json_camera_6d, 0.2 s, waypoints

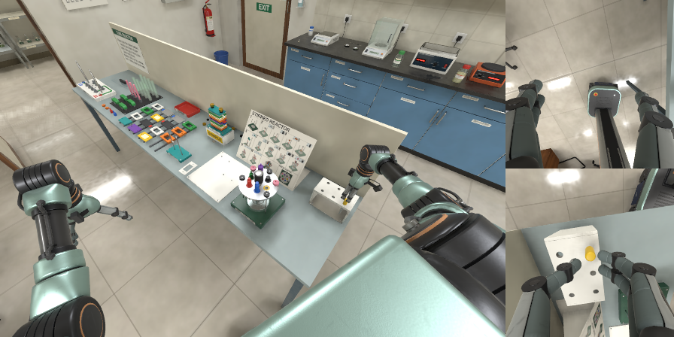R 414 116 890, -4 70 71, -72 48 -51, 23, tips 0 -21 145, 12 19 146, -12 20 147. L -459 180 630, 0 67 74, 87 -36 33, 126, tips 0 75 145, 12 -74 147, -12 -74 147. Base. Head -29 47. Camera 908, 0 -67 -74
{"right": {"position": [0.414, 0.116, 0.890], "rotation": [0.696, 0.533, -0.482, -0.717, 0.476, -0.510], "gripper": 0.023, "thumb": [0.000, -0.021, 0.145], "index": [0.012, 0.019, 0.146], "middle": [-0.012, 0.020, 0.147]}, "left": {"position": [-0.459, 0.180, 0.630], "rotation": [-0.487, -0.647, 0.587, 0.873, -0.360, 0.328], "gripper": 0.126, "thumb": [0.000, 0.075, 0.145], "index": [0.012, -0.074, 0.147], "middle": [-0.012, -0.074, 0.147]}, "base": [0.000, 0.000, 0.000], "head": [-0.509, 0.827]}

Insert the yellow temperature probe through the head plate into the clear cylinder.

{"right": {"position": [0.415, 0.117, 0.891], "rotation": [0.700, 0.527, -0.482, -0.713, 0.482, -0.510], "gripper": 0.023, "thumb": [0.000, -0.020, 0.145], "index": [0.012, 0.018, 0.146], "middle": [-0.012, 0.020, 0.146]}, "left": {"position": [-0.459, 0.180, 0.630], "rotation": [-0.487, -0.647, 0.586, 0.873, -0.361, 0.327], "gripper": 0.126, "thumb": [0.000, 0.075, 0.145], "index": [0.012, -0.074, 0.147], "middle": [-0.012, -0.074, 0.147]}, "base": [0.000, 0.000, 0.000], "head": [-0.511, 0.826]}
